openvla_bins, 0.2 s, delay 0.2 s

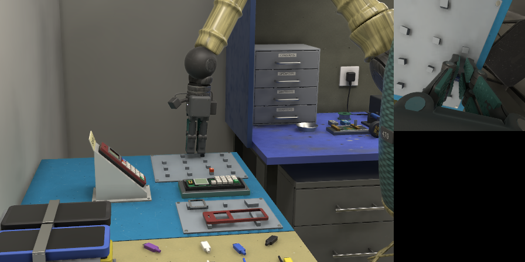R -4 43 1501, -6 97 24, -16 -24 96, 11. Camera 440, 0 -97 -25

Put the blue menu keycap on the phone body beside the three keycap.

128 121 119 128 128 128 14
